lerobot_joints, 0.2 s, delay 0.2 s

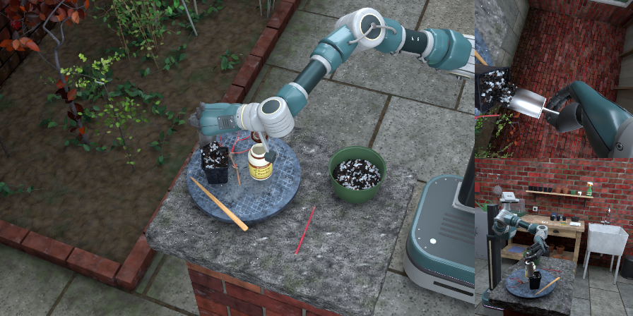R joints -42 133 14 56 -120 70 -154, 523 -718 225, -52 -73 -45, 77 -62 12, 5, tips 17 35 124, 25 55 126, 6 56 125, -10 43 56, -22 42 51. Torso joints 541. Camera 1463 -123 1416, -55 -30 -78, -40 91 -7
{"j1.pos": -42.4, "j2.pos": 132.8, "j3.pos": 14.4, "j4.pos": 56.1, "j5.pos": -119.9, "j6.pos": 69.7, "j7.pos": -154.2, "grip.pos": 6, "thumb_x.pos": 16.9, "thumb_y.pos": 35.1, "thumb_z.pos": 124.1, "index_x.pos": 24.7, "index_y.pos": 55.1, "index_z.pos": 125.8, "middle_x.pos": 6.5, "middle_y.pos": 56.0, "middle_z.pos": 125.0, "ring_x.pos": -10.0, "ring_y.pos": 43.1, "ring_z.pos": 55.6, "little_x.pos": -21.8, "little_y.pos": 41.7, "little_z.pos": 50.9, "t1.pos": 540.8}

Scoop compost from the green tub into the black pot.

{"j1.pos": -51.1, "j2.pos": 140.4, "j3.pos": 9.6, "j4.pos": 55.6, "j5.pos": -125.0, "j6.pos": 73.9, "j7.pos": -153.2, "grip.pos": 0, "thumb_x.pos": 20.2, "thumb_y.pos": 52.3, "thumb_z.pos": 118.1, "index_x.pos": 21.6, "index_y.pos": 44.7, "index_z.pos": 121.9, "middle_x.pos": 5.9, "middle_y.pos": 49.3, "middle_z.pos": 121.4, "ring_x.pos": -10.2, "ring_y.pos": 43.4, "ring_z.pos": 55.5, "little_x.pos": -21.3, "little_y.pos": 41.3, "little_z.pos": 51.8, "t1.pos": 540.8}
